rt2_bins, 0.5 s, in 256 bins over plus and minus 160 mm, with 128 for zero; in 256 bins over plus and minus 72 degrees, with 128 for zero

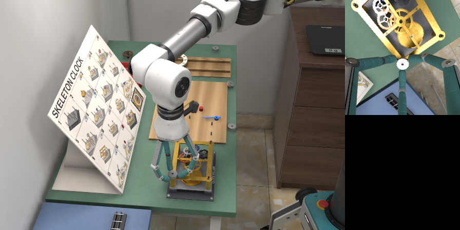R 665 133 71, 0 0 -100, -15 99 0, 27, tips 0 -21 199, 17 10 199, -17 10 199. Base. Camera 770 931 946, -10 -76 -65, -99 15 -2

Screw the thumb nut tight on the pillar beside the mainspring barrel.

0 128 128 128 129 128 224 209 128 127 128 129 129 128 126 129 128 128 128 128
